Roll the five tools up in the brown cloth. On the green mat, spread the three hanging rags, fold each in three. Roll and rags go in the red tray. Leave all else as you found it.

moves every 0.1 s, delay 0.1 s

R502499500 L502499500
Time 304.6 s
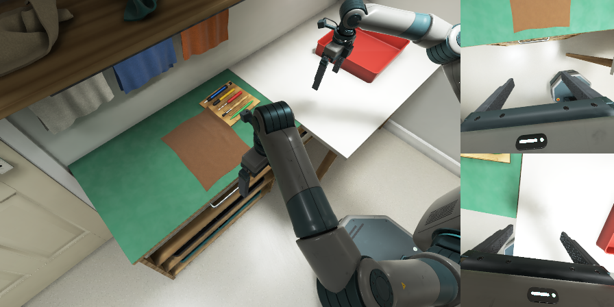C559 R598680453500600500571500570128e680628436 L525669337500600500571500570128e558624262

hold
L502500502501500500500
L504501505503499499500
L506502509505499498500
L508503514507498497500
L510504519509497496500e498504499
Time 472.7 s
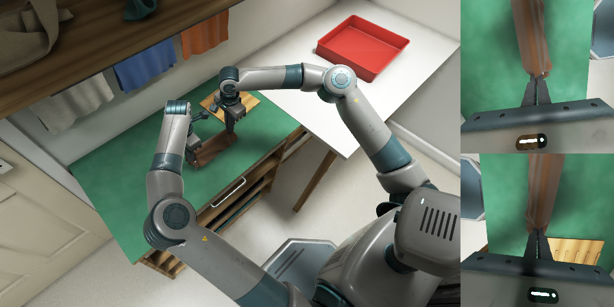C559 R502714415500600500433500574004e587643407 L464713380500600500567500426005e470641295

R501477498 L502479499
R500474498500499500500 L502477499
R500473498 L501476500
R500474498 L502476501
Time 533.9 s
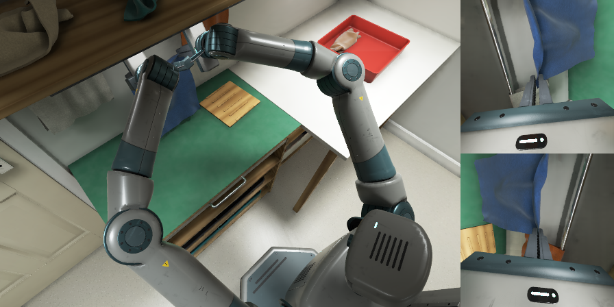C559 R461637438445557561462418542002e580622393 L426637407445558560539582457009e457624285

hold
hold
hold
hold
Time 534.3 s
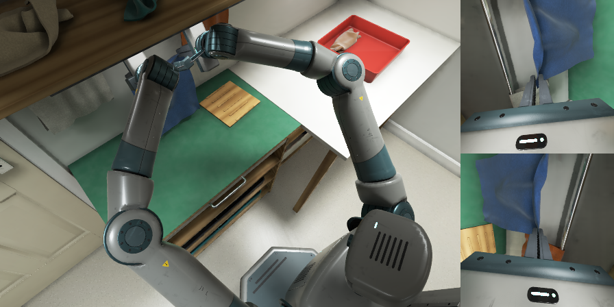C559 R461637438445557561462418542002e580622393 L426637407445558560539582457009e457624285

hold
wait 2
R499500501501500500500 L498500501501500500500
R496502504 L496502504502500501500
R492505508502500501500 L492505508502500502500
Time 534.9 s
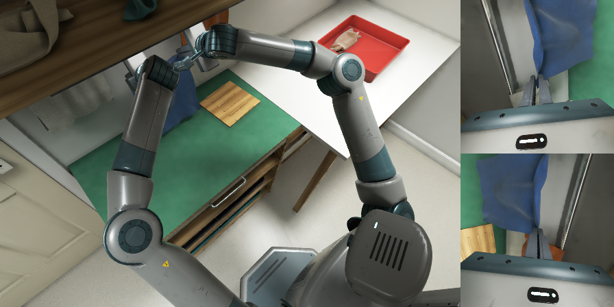C559 R460637439445557561462418542002e580622393 L426637407445558560539582457009e457624285

R489508511503500502500 L490508511503500503500
R488509512503500503500 L489509513504500503500
R489509512504500503500 L489509512504500503500e498510507
R492511509503500503500 L491511509504500503500
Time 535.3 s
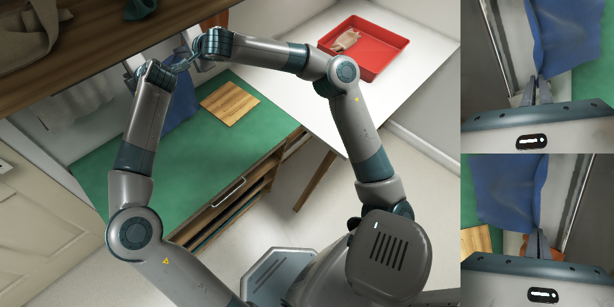C559 R457640442444554562463416540002e577625394 L422640411443554562537584460009e456627287

R495513506503500503500 L495514505503500503500
R500516500 L500517499
R504518495 L504517495
R508518490e509503506 L508518491
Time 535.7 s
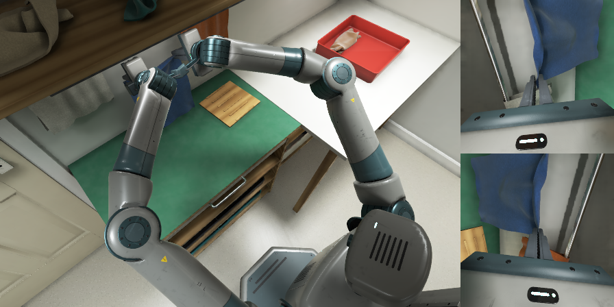C559 R455645445442551564466414537002e577628396 L420645413441550564534587463009e454630287

R511518488 L511518488
R515520485 L514520484499500499500
R516523482499500499500 L516522482
R518524481498500498500 L517524480498500498500
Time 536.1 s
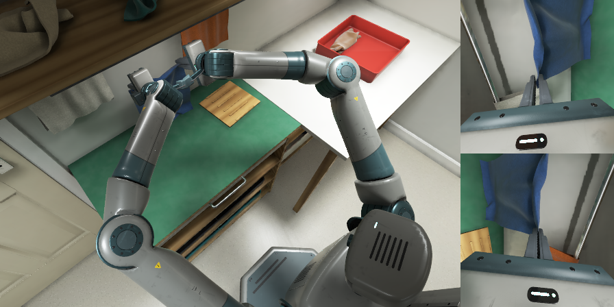C559 R458651441442550564466413537002e582628398 L423652410441550564534587463009e451631283

R518524480 L518525480e491503488
R519524480498500498500 L518525480
R519525479 L519524479498500499500
R519525479 L519524479498500498500
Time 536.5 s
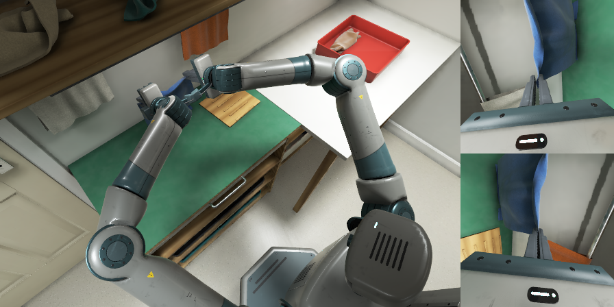C559 R464660435443552564465414538002e587629401 L429660403442551563535586462009e447632278

R518524480498500498500 L518524480
R518524480e509503504 L518525480
R518524480 L518524480498500499500
R519524479499500499500 L519524479
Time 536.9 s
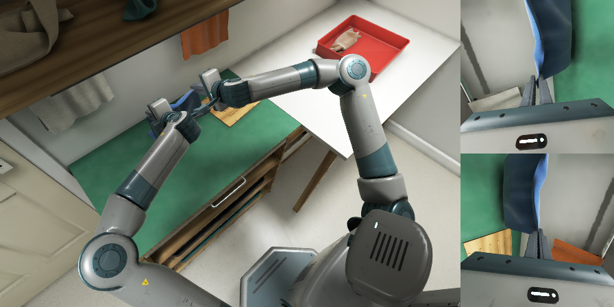C559 R470669428443554563464416539002e591631404 L435669397443553563536585461009e444634274

R519524479498500498500 L519524479498500498500e495504494
R519524480 L518525480
R518524480498500498500 L518524480499500498500
R518525480 L518525480498500499500
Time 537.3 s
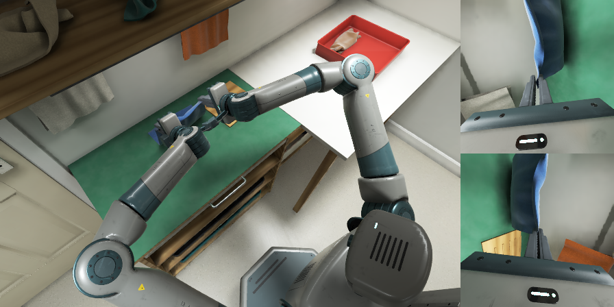C559 R476677421444555562463417541002e595632405 L441677390444555562537584460009e442635272

R518524480 L518524480498500499500
R519524480499500499500 L518524479498500499500
R519524479498500498500e502505503 L519524479
R519524479e501505503 L518524479499500498500
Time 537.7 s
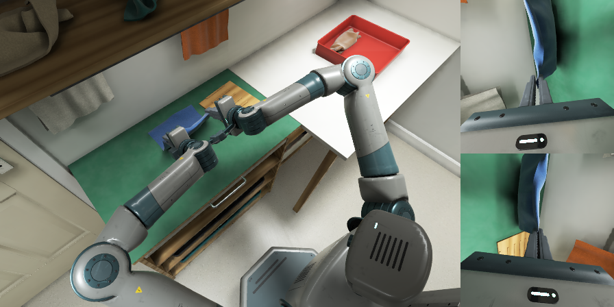C559 R482686415444556561462417541002e597635407 L447686383445557561538582458009e440637270

R518525479498500498500e500505503 L518525480499500498500
R518525480 L518524480498500498500
R518525480498500499500 L519524480
R518524480498500499500 L519524480498500499500e499506504
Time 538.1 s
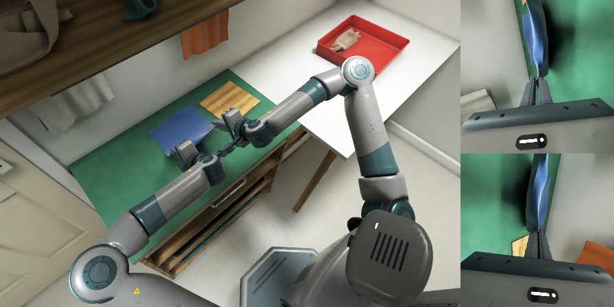C559 R489695408445558560460419543002e597636408 L453695376446558560540581457009e439640270

R519524480 L518525480
R519524480499500498500 L518525480499500499500
R519524480499500498500 L518524480499500499500
R518523480 L518523480498500498500
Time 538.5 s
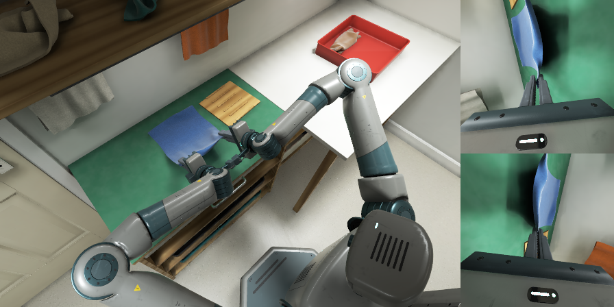C559 R495704401446560559460420544002e597639409 L460704370446560560540580456009e438643271

R517522481499500498500 L517521481
R515518483e494507502 L515518483
R512514486498500499500e496503500 L512514486499500499500
R511511488e496502499 L511511488
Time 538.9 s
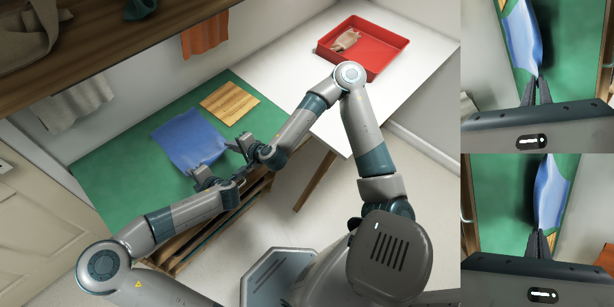C559 R501711395447561558458421545002e595643410 L465711363447562559541579454009e438646273

R510509489499500499500e496503500 L510510488499499499500
R510509489499500499500 L510510489499499499500
R510510489 L510510489498500499500
R510510488499500499500 L510510489
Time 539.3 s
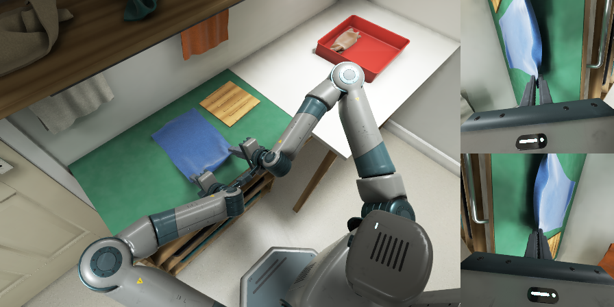C559 R504715391447563558458422546002e594643410 L469715359448563558543578454009e438648275

R510510489499500498500 L510509489e501503505
R508508490 L509508490e501503505
R507506492 L507506493e501502504
L504503495499500499500
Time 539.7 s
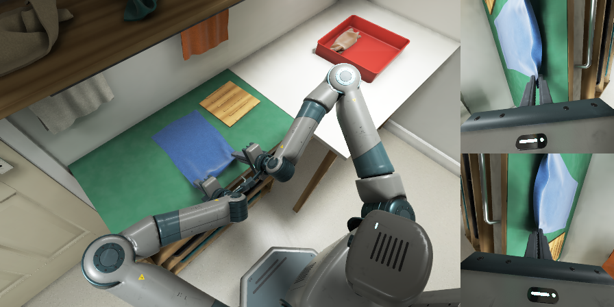C559 R507719387448564557456423547002e592645410 L472719356448564557543577453009e438649276

hold
hold
hold
R500499500500500500510 L500498500500500500508
